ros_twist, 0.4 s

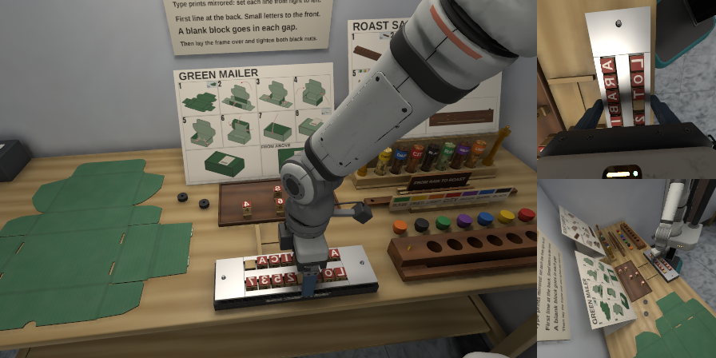R 434 12 43, 0 0 -100, -84 55 0, 83. Base. Camera 226 261 521, 60 -49 -63, -64 -77 -1

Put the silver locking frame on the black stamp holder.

twist: {linear: {x: 0.000, y: 0.000, z: -0.016}, angular: {x: 0.00, y: 0.00, z: 0.00}}
gripper: {position: 0.073}
cmd_vel: {linear: {x: 0.000, y: 0.000}, angular: {z: 0.000}}
